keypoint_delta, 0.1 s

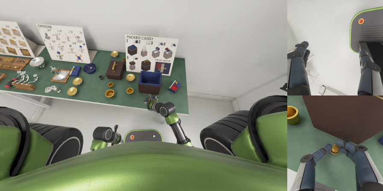R 52 697 321, -9 65 76, 93 -22 30, 13, tips 0 -16 145, 12 10 145, -12 17 146. L -229 780 15, -35 93 -6, 93 34 -17, 126, tips 0 75 145, 12 -74 147, -12 -74 147. Base. Head -3 64. Camera 1534, 0 90 44, 100 0 0

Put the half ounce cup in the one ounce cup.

R500504499512497504489502497t500504499i500500500m500494498 L500500500
